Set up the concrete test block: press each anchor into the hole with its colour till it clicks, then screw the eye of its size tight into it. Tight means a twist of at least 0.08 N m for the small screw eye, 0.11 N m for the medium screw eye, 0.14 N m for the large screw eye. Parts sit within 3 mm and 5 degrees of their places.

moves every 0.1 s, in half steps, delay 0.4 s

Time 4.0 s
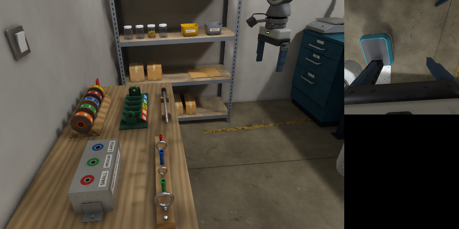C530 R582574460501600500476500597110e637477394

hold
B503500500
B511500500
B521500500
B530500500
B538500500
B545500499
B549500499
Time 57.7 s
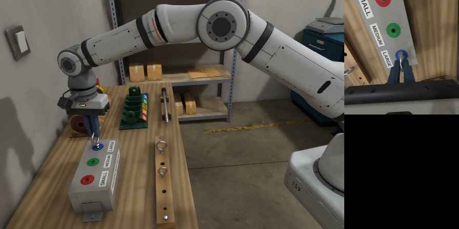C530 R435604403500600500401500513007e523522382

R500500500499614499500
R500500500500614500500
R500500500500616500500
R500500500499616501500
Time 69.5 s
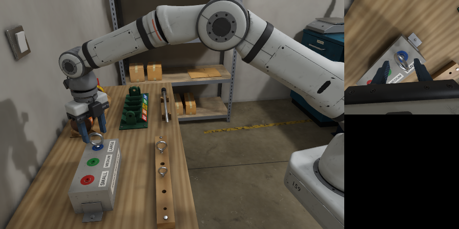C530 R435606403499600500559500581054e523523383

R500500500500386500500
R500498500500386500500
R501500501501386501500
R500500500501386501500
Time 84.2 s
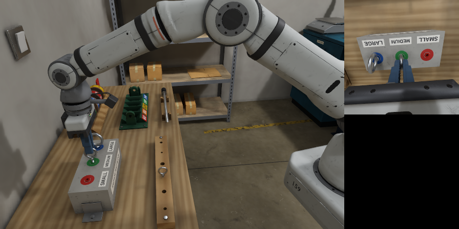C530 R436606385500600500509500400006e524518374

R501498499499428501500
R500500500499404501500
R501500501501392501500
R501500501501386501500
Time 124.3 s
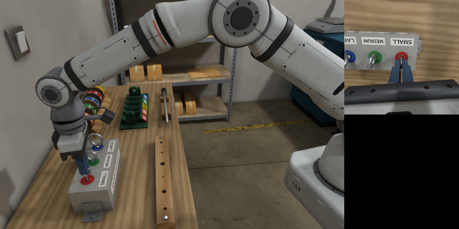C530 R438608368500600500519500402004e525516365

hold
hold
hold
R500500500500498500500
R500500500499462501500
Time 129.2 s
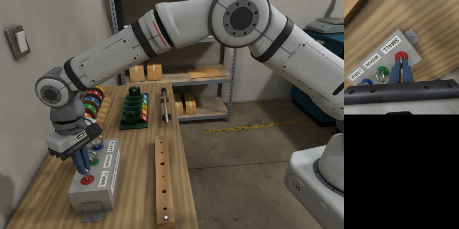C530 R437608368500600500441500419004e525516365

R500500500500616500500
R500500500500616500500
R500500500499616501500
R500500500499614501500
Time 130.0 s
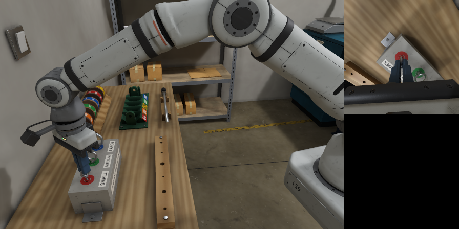C530 R438608368500600500419500558004e525516365

R499500501500614500500
R499500501500614500500
R499500501500616500500
R499500501499616501500
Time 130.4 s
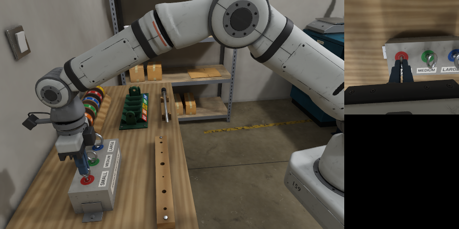C530 R438608368500600500499500600004e525517365

R499500501500614500500
R499500501500614500500
R499500501500614500500
R499500501501616501500
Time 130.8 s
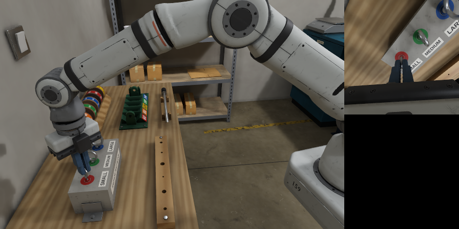C530 R438608368501600500574500567004e525517365

R499500501500616500500
R499500501500614500500
R499500501500614500500
R499500501501614501500
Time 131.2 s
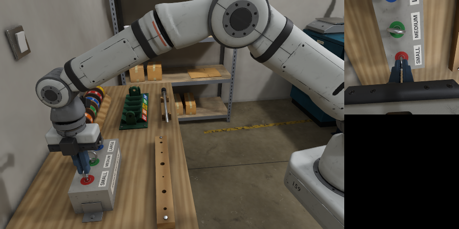C530 R438608368500600500600500491004e525517365

R499500501500612500500
R499500501500578500500
R500500500500534500500
hold
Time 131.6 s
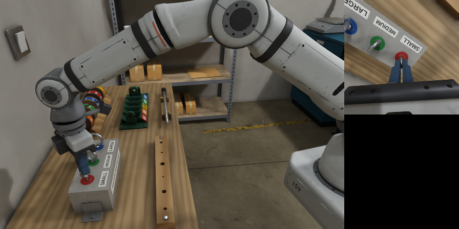C530 R437608368500600500560500420004e525517365

hold
R500500500499500501531
hold
hold
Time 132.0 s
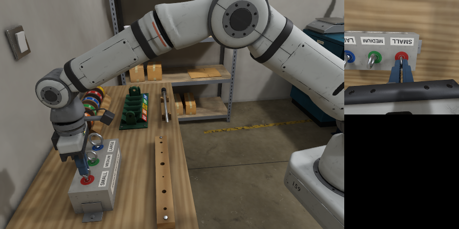C530 R437608368500600500518500402004e525517365

hold
hold
hold
R500500500500496500500
R500500500501462501500
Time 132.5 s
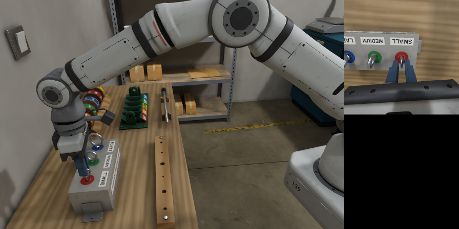C530 R437608368500600500518500402017e525516365

R500500500501418501500
R500498500500392500500
R500498500501386499500
R501500501500386500500
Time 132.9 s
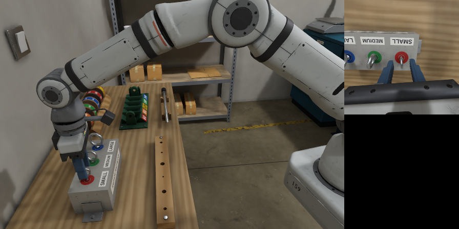C530 R437608368500600500519500402035e525516365

R501500499500386500500
R501500501500384500500
R500500500501384501500
R500500500500386500500
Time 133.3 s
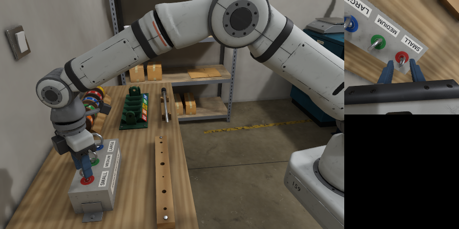C530 R437608368500600500577500437035e525516365

R500498500500386500500
R500500500500386500500
R501500501500386500500
R501500501500384500500
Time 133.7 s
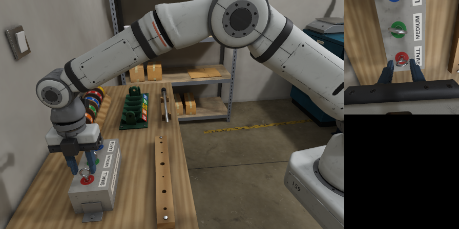C530 R437608368500600500599500515035e525516365

R500500500501384501500
R500500500501386501500
R501498499500386500500
R500498500500386500500
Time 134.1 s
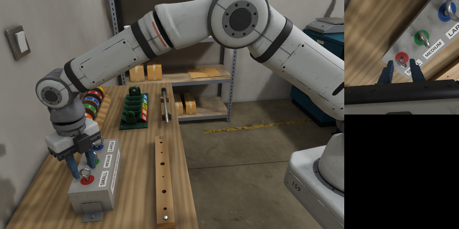C530 R437608368500600500555500583035e525517365

R500500500500386500500
R500500500500384500500
R500500500500384500500
R501500501501386501500
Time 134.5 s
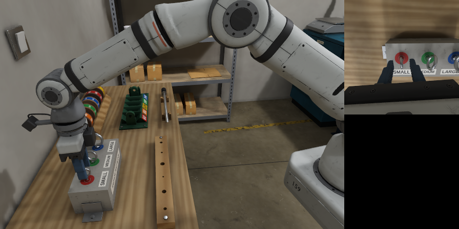C530 R437608368500600500475500597035e525516365

R501500501501386501500
R500498500500386500500
R500498500500386500500
R500500500500384500500
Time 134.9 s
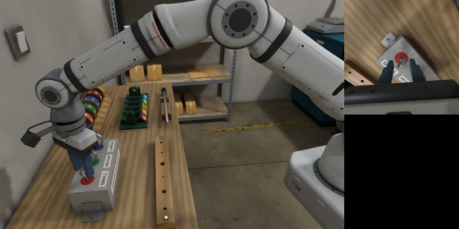C530 R437608368501600500416501555035e524517365

R500500500501384501492
R500500500501386501500
R500498500500388500500
R500498500500422500500
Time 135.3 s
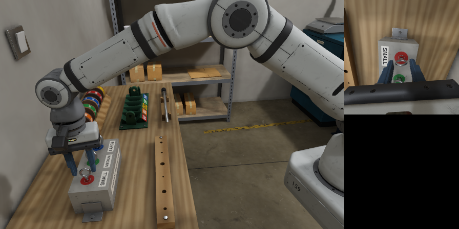C530 R437608368500600500403500475035e525517365

R500500500500468500500
hold
R500500500500500500473
hold
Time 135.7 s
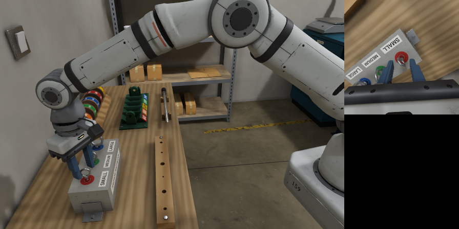C530 R437608368500600501463501407035e525516365

hold
hold
hold
hold
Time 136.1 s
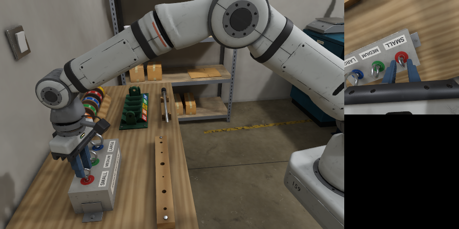C530 R437608368500600501477501403018e525517365

R503498500500504500500
R503498500500538500500
R503500500499582499500
R503500500499608499500
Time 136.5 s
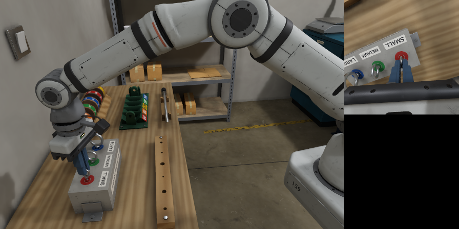C530 R437608368500600501477501403004e525517365

R501500499499614499500
R501500499500614500500
R501500499500614500500
R500500497497616500500
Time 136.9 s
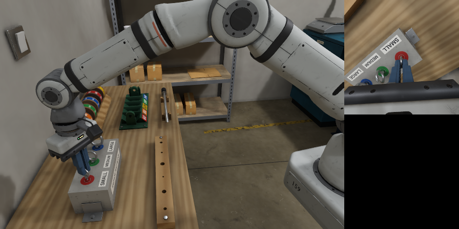C530 R437608368500600500442500419004e525516365

R500500497497616500500
R500500497497614500500
R499500499500614500500
R499500499500616500500
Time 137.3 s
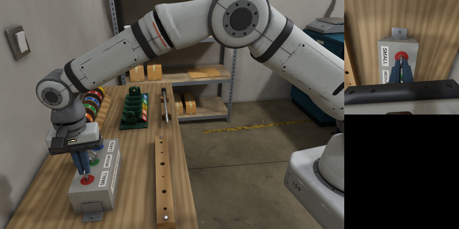C530 R438609368500600501401500489004e525516365

R497500497499616501500
R497500500499614501500
R496500499499614501500
R497500500499614501500
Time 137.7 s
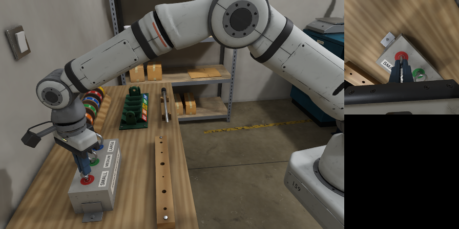C530 R438609368501600501425500566004e525517365

R497500500499616501500
R496500502499616501500
R496500502499614501500
R496500502501614501500
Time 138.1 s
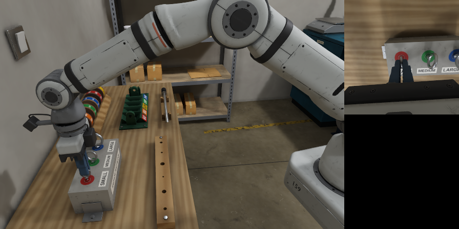C530 R438609368501600500499500600004e524517365

R497500503501616501500
R497500503500616500500
R497500503499614501500
R497500503500614500500
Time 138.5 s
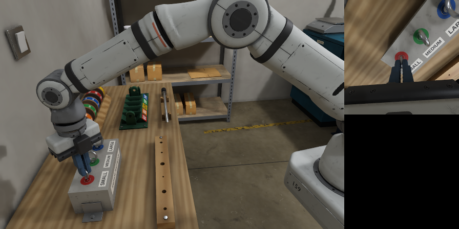C530 R438609368501600499574500568004e524517365

R499500504501616501500
R500500503500616500500
R500500503500614500500
R500500503500614500500
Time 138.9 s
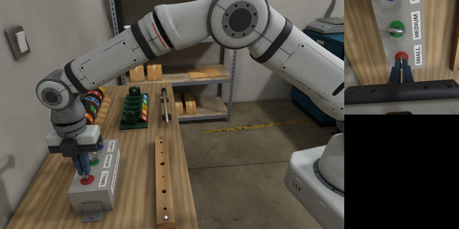C530 R438609368500600499600500491004e524517365

R500500503500612500500
R501500501500578500500
R501500501500534500500
hold
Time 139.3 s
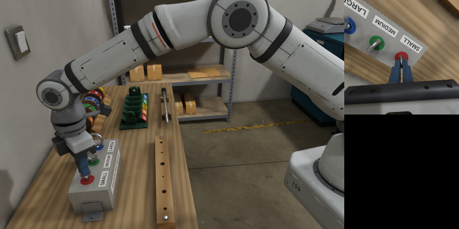C530 R437609368500600500560500420004e524517365

hold
R501498501500500500531
hold
hold
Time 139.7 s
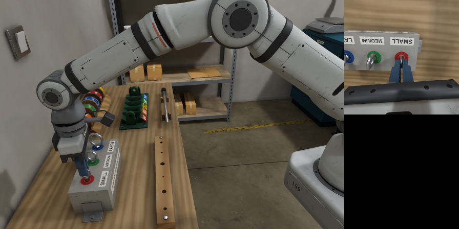C530 R437609368500600500518500402004e525517365

R500498500500498500500
R500500500
hold
R500500500500498500500
R500498500500462500500
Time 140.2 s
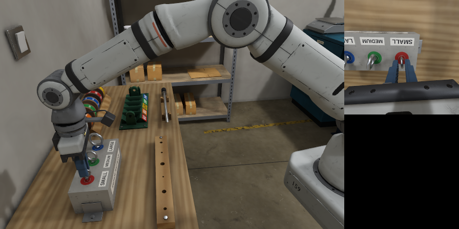C530 R437609368500600500518500402018e525516365

R500500500500418500500
R500500500500392500500
R500500500500386500500
R501500499501386501500
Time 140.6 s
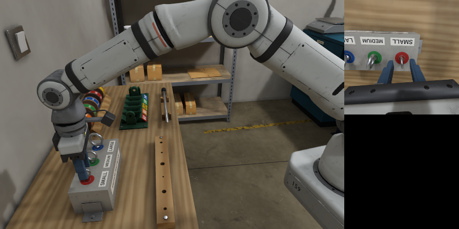C530 R437609368500600500519500402035e525517365

R501500499501386501500
R500498500500386500500
R500498500500384500500
R501500501500384500500
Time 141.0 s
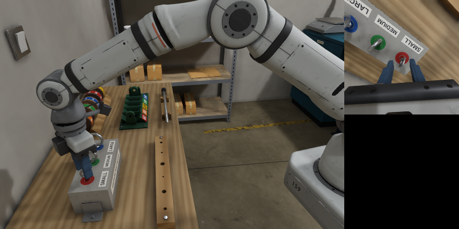C530 R437609368500600500577500437035e524517365

R501500501500386500500
R500500500500386500500
R500500500500386500500
R500498500501386501500
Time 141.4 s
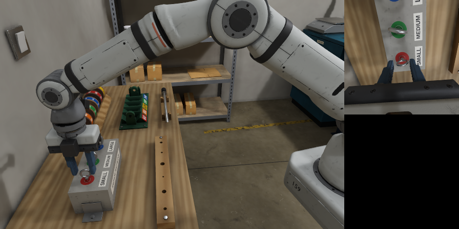C530 R437609368500600500599500515035e524517365

R500498500501384501500
R500500500500384500500
R500500500500386500500
R501500501500386500500
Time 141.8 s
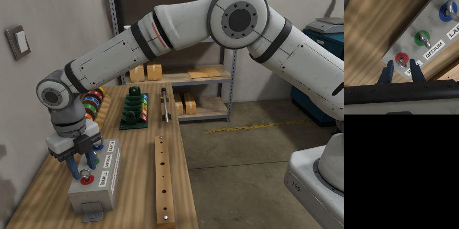C530 R437609368500600500555500583035e524517365

R503500500501386501500
R500500500501386501500
R500498500500384500500
R500498500500384500500
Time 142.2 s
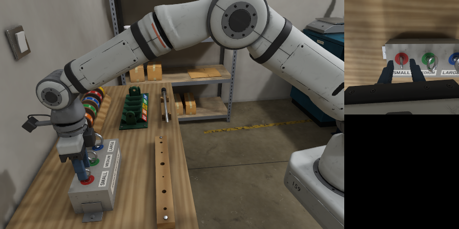C530 R437609368500600500475500597035e524517365

R500500500501386501500
R500500500501386501500
R500500500500386500500
R501500501500386500500
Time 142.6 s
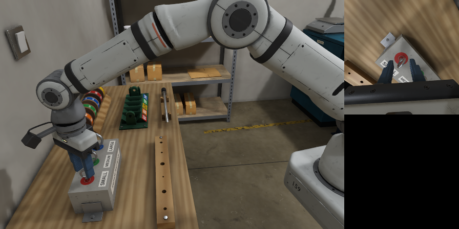C530 R437609368500600500411500546035e524517365

R501500501500384500492
R500498500501384501500
R500498500501388501500
R501500499500424500500
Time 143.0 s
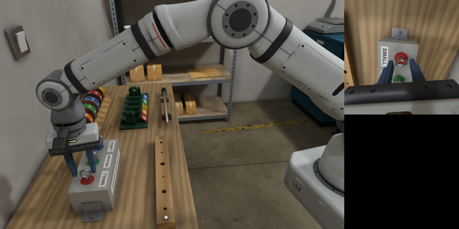C530 R437609368500600500403500475035e524517365

R500500500500468500500
hold
R500498500500500500473
hold
